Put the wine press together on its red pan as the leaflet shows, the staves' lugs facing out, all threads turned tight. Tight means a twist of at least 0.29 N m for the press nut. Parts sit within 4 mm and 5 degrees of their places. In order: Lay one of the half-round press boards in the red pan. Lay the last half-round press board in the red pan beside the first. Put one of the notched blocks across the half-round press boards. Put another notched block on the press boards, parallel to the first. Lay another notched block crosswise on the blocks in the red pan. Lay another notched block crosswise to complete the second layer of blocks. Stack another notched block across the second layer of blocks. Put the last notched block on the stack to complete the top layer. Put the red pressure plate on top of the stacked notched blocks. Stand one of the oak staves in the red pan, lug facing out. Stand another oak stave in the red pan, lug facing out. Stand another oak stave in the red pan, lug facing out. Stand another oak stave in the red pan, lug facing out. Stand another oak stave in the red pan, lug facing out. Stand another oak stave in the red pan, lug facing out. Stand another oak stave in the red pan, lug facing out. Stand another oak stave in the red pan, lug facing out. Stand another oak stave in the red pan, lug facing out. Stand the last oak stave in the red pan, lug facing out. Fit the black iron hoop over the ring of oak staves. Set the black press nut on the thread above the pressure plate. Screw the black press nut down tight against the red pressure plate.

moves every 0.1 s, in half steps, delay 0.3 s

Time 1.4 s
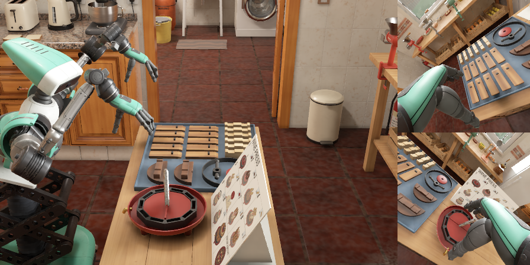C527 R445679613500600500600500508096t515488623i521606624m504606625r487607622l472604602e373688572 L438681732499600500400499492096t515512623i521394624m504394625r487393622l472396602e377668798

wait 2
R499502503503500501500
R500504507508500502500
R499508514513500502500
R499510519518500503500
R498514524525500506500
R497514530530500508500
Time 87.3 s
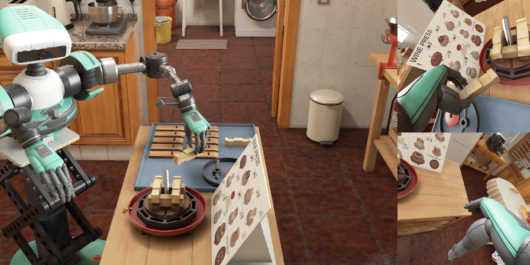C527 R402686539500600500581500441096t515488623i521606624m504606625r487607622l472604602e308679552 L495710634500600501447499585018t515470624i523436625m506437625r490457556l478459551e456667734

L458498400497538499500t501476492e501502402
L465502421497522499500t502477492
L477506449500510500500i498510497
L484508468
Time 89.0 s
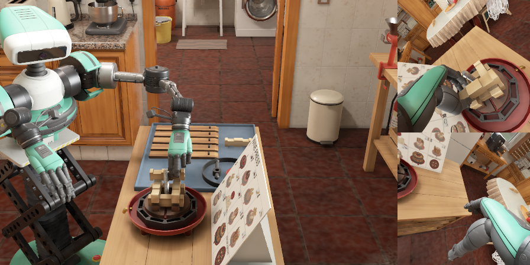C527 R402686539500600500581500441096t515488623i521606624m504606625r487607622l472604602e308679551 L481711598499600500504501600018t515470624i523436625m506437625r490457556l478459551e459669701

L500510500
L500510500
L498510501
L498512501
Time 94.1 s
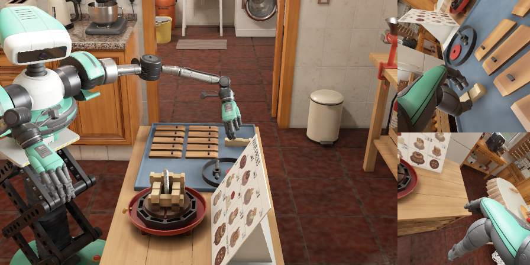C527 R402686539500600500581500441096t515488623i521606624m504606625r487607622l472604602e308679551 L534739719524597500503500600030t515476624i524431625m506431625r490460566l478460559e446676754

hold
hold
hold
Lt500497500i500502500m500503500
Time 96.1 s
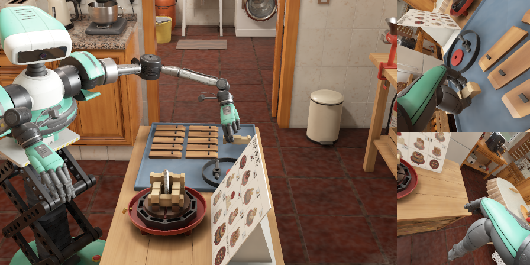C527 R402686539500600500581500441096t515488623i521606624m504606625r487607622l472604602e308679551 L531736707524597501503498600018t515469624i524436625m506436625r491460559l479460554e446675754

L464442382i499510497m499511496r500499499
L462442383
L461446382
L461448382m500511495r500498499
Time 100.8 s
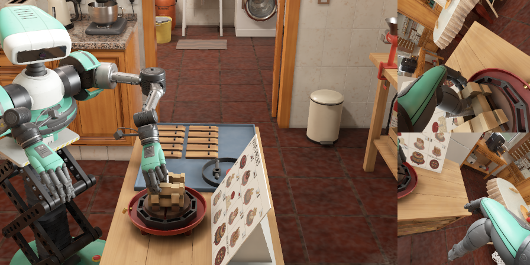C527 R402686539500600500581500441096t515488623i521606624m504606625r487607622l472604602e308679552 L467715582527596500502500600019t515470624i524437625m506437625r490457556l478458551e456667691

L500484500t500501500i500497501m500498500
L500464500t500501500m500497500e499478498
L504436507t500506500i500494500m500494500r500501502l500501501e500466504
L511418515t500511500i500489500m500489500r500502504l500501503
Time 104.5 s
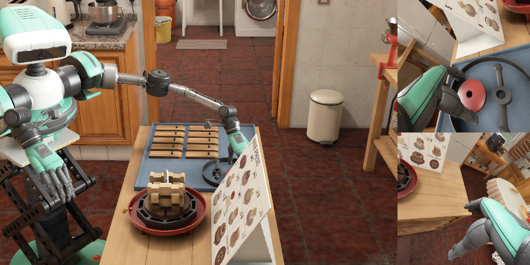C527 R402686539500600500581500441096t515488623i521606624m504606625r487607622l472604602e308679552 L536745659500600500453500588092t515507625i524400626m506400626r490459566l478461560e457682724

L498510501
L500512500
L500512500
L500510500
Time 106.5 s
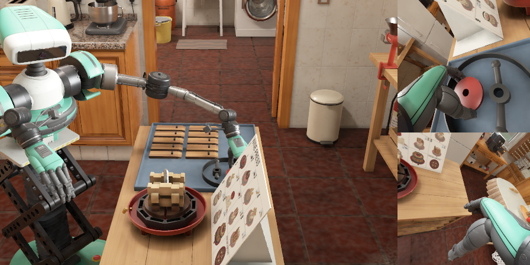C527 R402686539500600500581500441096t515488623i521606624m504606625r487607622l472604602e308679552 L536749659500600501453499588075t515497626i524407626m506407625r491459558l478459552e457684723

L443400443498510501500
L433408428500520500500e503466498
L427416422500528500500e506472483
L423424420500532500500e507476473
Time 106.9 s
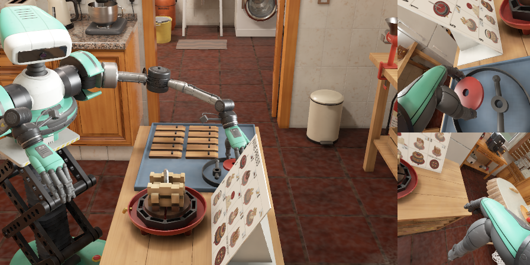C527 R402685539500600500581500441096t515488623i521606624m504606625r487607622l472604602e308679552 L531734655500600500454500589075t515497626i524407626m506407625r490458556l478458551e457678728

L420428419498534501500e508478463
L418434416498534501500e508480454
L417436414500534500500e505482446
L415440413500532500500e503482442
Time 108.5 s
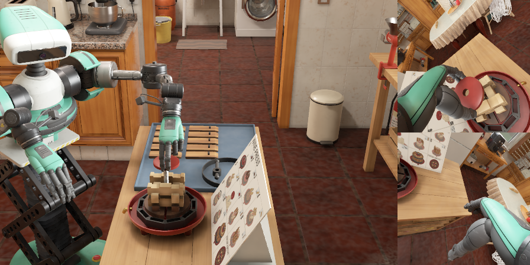C527 R402686538500600500581500441096t515488623i521606624m504606625r487607622l472604602e308679551 L474696591500600500501500600075t515497626i524407626m506407625r490457556l478458551e457663695

hold
hold
hold
hold
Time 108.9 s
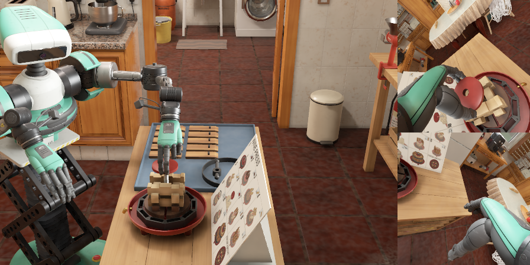C527 R402686538500600500581500441096t515488623i521606624m504606625r487607622l472604602e308679552 L474698590500600500501500600075t515497626i524407626m506407625r490457556l478458551e457664695

Li498517501
L499494503
hold
hold
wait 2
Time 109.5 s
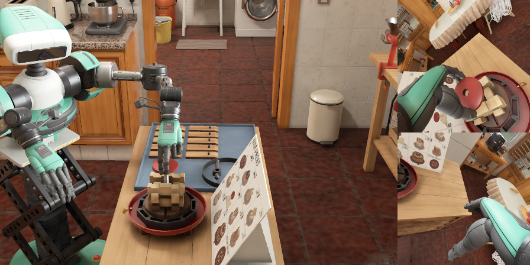C527 R402686538500600500581500441096t515488623i521606624m504606625r487607622l472604602e308679551 L474698591500600500501500600075t515497626i524407626m506407625r490457556l478458551e457664695

L501498502498500501500
L503500501
L503504501498500501500
L500508500
L498510501
L498508501
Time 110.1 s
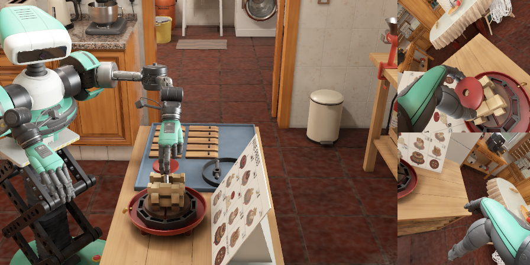C527 R402686539500600500581500441096t515488623i521606624m504606625r487607622l472604602e308679551 L474698591499600499501501600075t515497626i524407626m506407625r490457556l478458551e457664695

L498508501
L498508501
L498508501
L501506502
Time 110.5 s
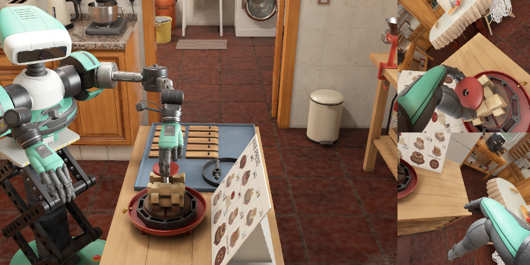C527 R402686538500600500581500441096t515488623i521606624m504606625r487607622l472604602e308679551 L474701591499600499501501600075t515497626i524407626m506407625r490457556l478458551e457666695

L501508502
L498508501
L498508501
L498508501
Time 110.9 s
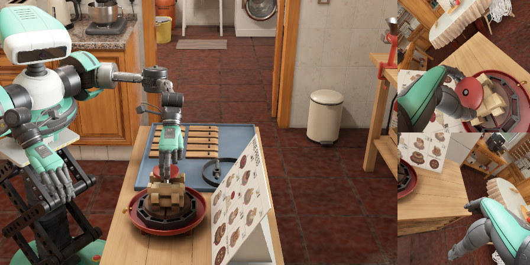C527 R402686538500600500581500441096t515488623i521606624m504606625r487607622l472604602e308679551 L474703591499600499501501600075t515497626i524407626m506407625r490457556l478458551e458667696

L498508501
L498508501
L500506500
L500508500
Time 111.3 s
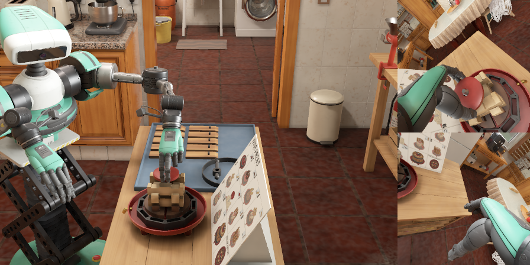C527 R402686538500600500581500441096t515488623i521606624m504606625r487607622l472604602e308679551 L474706591499600499501501600075t515497626i524407626m506407625r490457556l478458551e458668696

L498508501
L498508501e500498500
L498508501e501498502
L500506500e500500500
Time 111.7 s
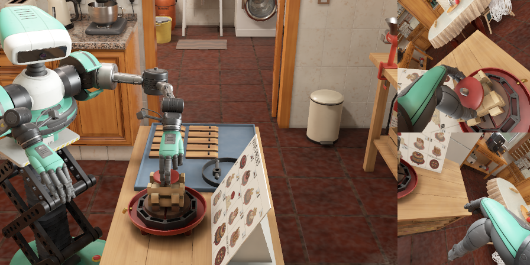C527 R402686538500600500581500441096t515488623i521606624m504606625r487607622l472604602e308679552 L474708591499600499501501600075t515497626i524407626m506407625r490457556l478458551e458669696

L499506503
hold
hold
hold
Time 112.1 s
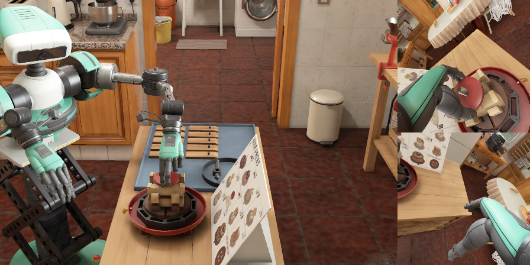C527 R402686539500600500581500441096t515488623i521606624m504606625r487607622l472604602e308679551 L474710591499600499501501600075t515497625i524407626m506407625r490457556l478458551e458669696

L500502500t501473499i498515501m501513499
Lt500489501i499506501m500506500
Lt500501500i500499500m500499500
L499498503t500501500i500499500
L499484503t500501500i500498500m500498500
L500462500t500501500i500498500m500498500
L500430500t500502500m500498500
L498412501t500503500i500499500m500495500r500502503l500501503
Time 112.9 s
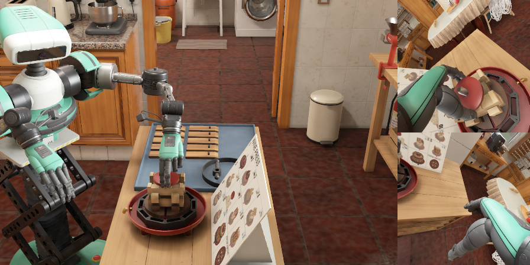C527 R402686539500600500581500441096t515488623i521606624m504606625r487607622l472604602e308679552 L474710591499600499501501600079t515499625i524405626m506405625r490457556l478458551e458669696

L498422501t500504500i500498500m500496500r500501503
L497446499t500504499i500498499r500502506l501502506e496470493
L500472500r500501504l501501504
Ll500500503
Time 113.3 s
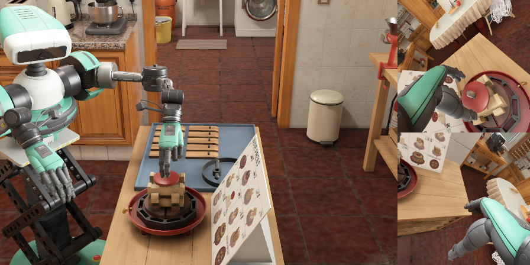C527 R402686539500600500581500441096t515488623i521606624m504606625r487607622l472604602e308679552 L474698591499600498501502600084t515502625i524403626m506402625r490457556l478459551e457665695

Lt500501500i500499500r500500502l500500502
L500498500r500500502
Lr500500502 B500500501
Lr500500502l501500501 B500502508
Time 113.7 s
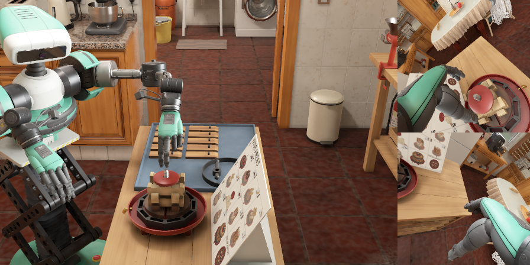C527 R402686539500600500581500441096t515488623i521606624m504606625r487607622l472604602e308679552 L474691591499600499501501600090t515505624i524401625m506400625r490459562l478460557e457661694

B500506522
B500511538
Lt500501500r500501501l500501501 B500515552
B499518563
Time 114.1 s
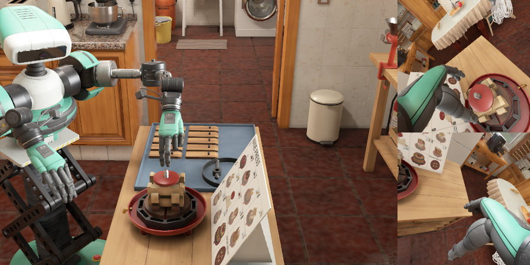C527 R404686539500600500582500442096t515488623i521606624m504606625r487607622l472604602e309679551 L475690593499600499500501600091t515506625i524400625m506400625r490459565l479460559e457661695

B499520570
B499521574
B499520574
B499519570
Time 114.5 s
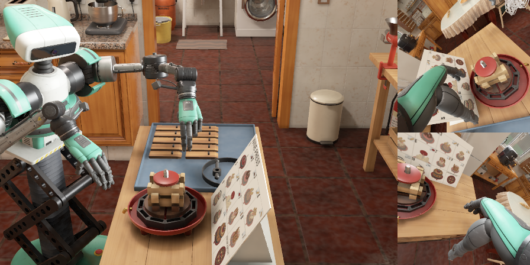C527 R429686557500600500590500456096t515488623i521606624m504606625r487607622l472604602e330679553 L491691620499600499484501599092t515507625i524400625m506400625r490460566l479461560e456661716

B500517561
B500514550
B500510536
B500506520
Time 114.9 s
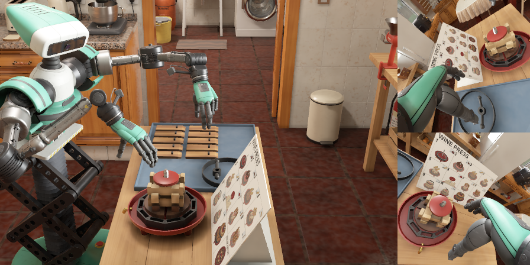C527 R455686584500600500597500475096t515488623i521606624m504606625r487607622l472604602e360679560 L503691659500600498464502593092t515507625i524400625m506400625r490460566l478461560e449661745

hold
hold
hold
hold
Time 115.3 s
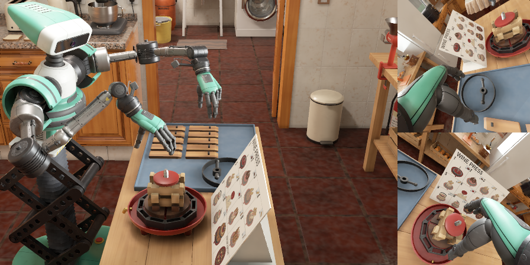C527 R465685597500600500599500484096t515488623i521606624m504606625r487607622l472604602e375679566 L506691676500600498456502590092t515507625i524400625m506400625r490460566l479461560e444661760

hold
hold
Rr500498500
Ri501500500m501500500r500475500l501490505
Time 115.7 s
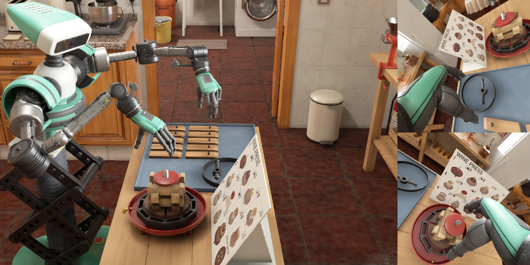C527 R465686597500600500599500484096t515488623i521606624m504606625r487607622l472604602e375679566 L506691676500600498456501590092t515507625i524400625m506400625r490460566l479461560e444661760

Ri502500500m502500500r501445484l504460505
Ri502500500r502442459l507438483
Rr502464447l506450456
Rl503478457
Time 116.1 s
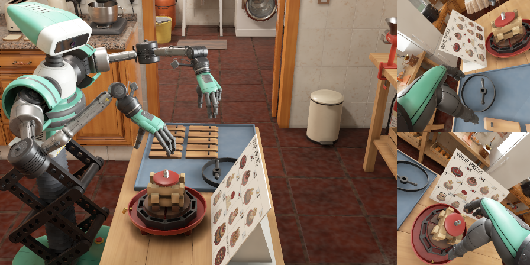C527 R465686597500600500599500484096t515488623i522606624m505606625r487589622l473598606e375679566 L506690676500600498456501590092t515507625i524400625m506400625r490460566l479461560e444661760

Rr501499485l500498475
Rr500500496l500500494
Rl501500498 L498502501t500498500i500503500m500503500
Rr500500499l501500498 L496508509t500492500i500509500m500509500
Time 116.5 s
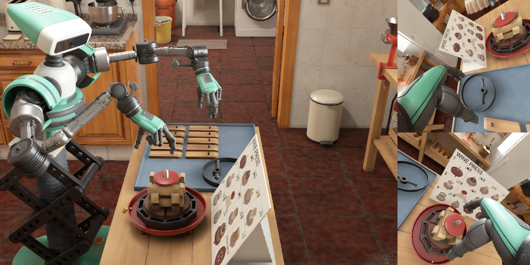C527 R465686597500600500599500483096t515488623i523606624m506606625r490540568l479538565e375679566 L506690676500600498456501590092t515507625i524400625m506400625r490460566l478461560e444661760

L492522518500504500500t500490500i500511500m500512500
L490550531500510500500t500490500i500511500m500512500
L487580538500520500500t500491500i500511500m500512500
L485606546500530500500t500491500i500504500m500505500
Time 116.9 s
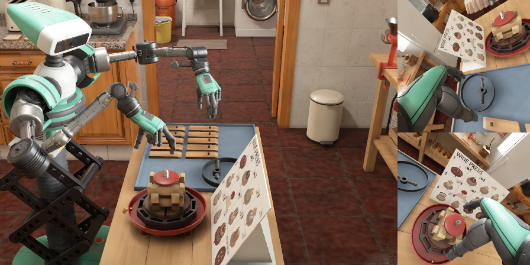C527 R465686597500600500599500484096t515488623i523606624m506606625r490540566l479539561e375679566 L505692677500600498456501590080t515501625i524407626m506406625r490460566l479461560e444661761

L484618549500536500500t500492500i500504500m500505500e489558532
L484624549500540500500t500499500e487556526
L485622546500540500500t501488499i499510499m500509499r500500498l501499498e487554517
L485616541500534500500t500498500i500502500m500501500r500500501l500499500e489552509
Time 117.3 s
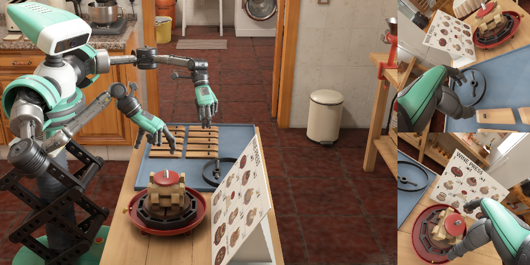C527 R465686597500600500599500484096t515488623i523606624m506606625r490540566l479538560e375679566 L502709685500600498472501596057t515490625i524417626m506418625r490460566l479461560e442670768

L488602535500526500500t501491498i500504499m500504499r500500499l500500499e488544503
L493578523500516500500t500504500i501497500m500496500r500500501l500500501e494532497
L495550512
L499524505
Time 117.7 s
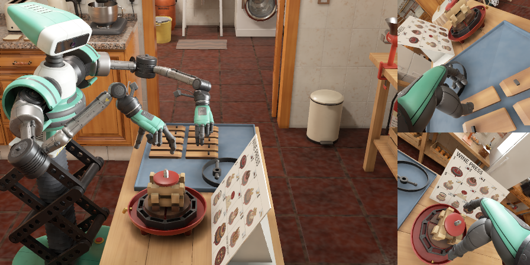C527 R465686597500600500599500484096t515488623i523606624m506606625r490540566l479538560e375679566 L499734694499600498497502600044t515483625i523423625m506423625r490460566l479461559e439681773

L499506503
Li500499500
hold
hold
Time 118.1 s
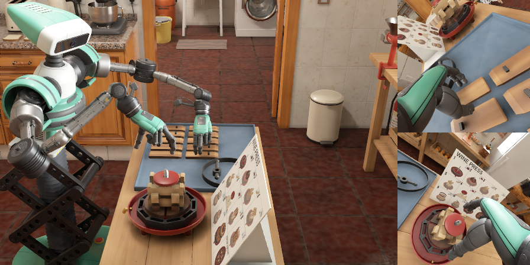C527 R465686597500600500599500484096t515488623i523606624m506606625r490540566l479538560e375679566 L498743696499600498502502600050t515485625i524421625m506420625r490460566l479461560e438686772

L499500494
L497502490
L494504490502502499500
L495504491
L498506492
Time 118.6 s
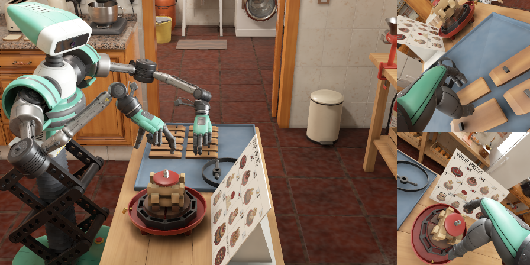C527 R465686597500600500599500484096t515488623i523606624m506606625r490540566l479538560e375679566 L498743695499600498502502600050t515486625i524421625m506420625r490460566l479461560e438686772

L498510497
L499512498
L500510500
L500510500
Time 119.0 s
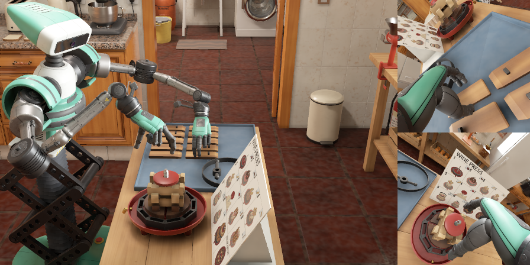C527 R465686597500600500599500484096t515488623i523606624m506606625r490540566l479538560e375679566 L497745694500600499503501600050t515486625i524421625m506420625r490460566l479461560e438686771

L498508497
L499504494
L499504494
L501506497
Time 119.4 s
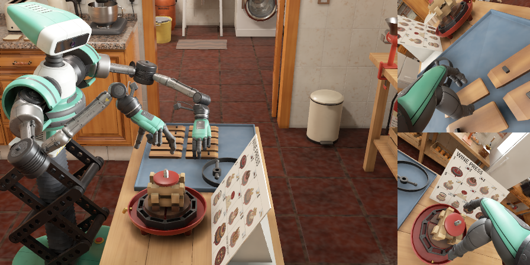C527 R465686597500600500599500484096t515488623i523606624m506606625r490540566l479538560e375679566 L497747694500600499503501600050t515486625i524421625m506420625r490460566l479461560e438688771

L500506500
hold
hold
R500492504t500502500i500495501m500498500 Lt500498500i500502501m500501501
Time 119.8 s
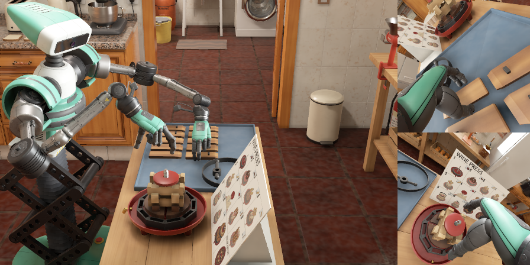C527 R465686597500600500599500484096t515488623i523606624m506606625r490540566l479538560e375679566 L497748693500600499503501600051t515486625i524421625m506420625r490460566l479461560e438688770

R501486513500498500500t500507501i500490501m500493500 Lt500495500i500505501m500504501
R502484527503494498500t500512501i501486501m500488500 Li500505500m500505500
R504486539504488495500t500514501i501488500m500488500 Lt500495500i500506500m500506500
R505486548508478493500t500511500i500489500m500488500 Lt500495500m500505500
R505488553511470491500t500508500i500489500m500488500 Lt500494499i499504499m500502499
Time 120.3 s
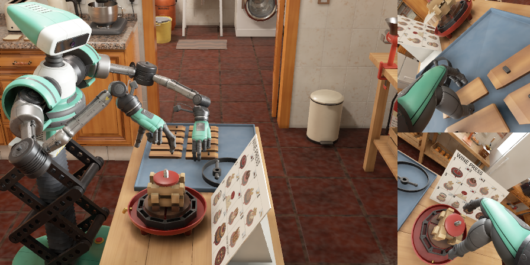C527 R465684598500600500599500484096t515490623i523600625m506604625r490540566l479538560e376679566 L497749693500600499503501600048t515485625i524423626m506422626r490460566l479461560e438688770

R505494553515462489500t500509500i500488500m500488500 Lt501481496i499509497m500507497r500500498l500500498
R506496550517458490500t500512500i500488500m500488500 L500498500t502471492i498514496m500512495r500500497l501500497
R506496545520456491500t500511500i500490500m500488500 L495484499t502474493i499513497m500511496r500500497
R506498545521456492500t500510500m500490500 L489468497499504498500i499514498m499512497r500500497l501499497
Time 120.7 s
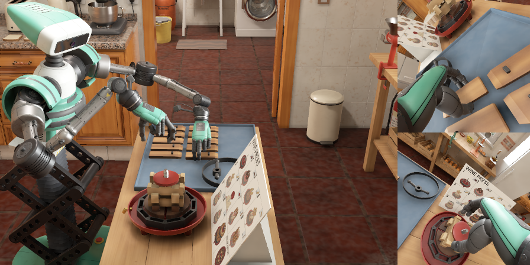C527 R466682607503600505600497498065t515506624i524584626m506587625r490540566l479538560e378680567 L497748693500600499503501600041t515482625i524426626m506426626r490460566l479461560e438688770

R506498545521456492500t500508500i500497500m500495500 L473452493496516489500t502477494m499511497r500500497
R506498545522456494500t500503500m500497500 L459446489492532479500t502478495i498513497r500500497l500500498
R507500547521458497500m501500500 L450448490488544468500t502481496i498511498m500509498r500500497l500500498
R507502547521458500500t500503499i500497499m500497499l500501499 L451456492483554463500t502484497i499510498m500507498l500500498e482494541
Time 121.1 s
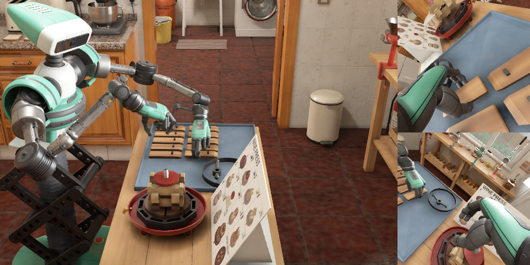C527 R467681618506598520595489528038t515519624i524571626m506572625r490540566l479538560e379684568 L496746692500600499504501600038t515480624i524427625m507427625r490460563l479460556e438687771

R507502547522456501500t500502500i500499500m500499500l500501500 L452460493477558465500t502485497i499509498r500499497l500499498e480500537
R508500549522456501500t500503500i500499500m500498500 L454462492474560467500t501487498i499508499m500506499l500499498e479508531
R508502549521456504500t500500501i500501500m500501500 L457464493467560468500m500505499e480516526
R508504549519456505500i500501500m500501500 L457464493465560472500t501487498i499507499r499499499l500499499
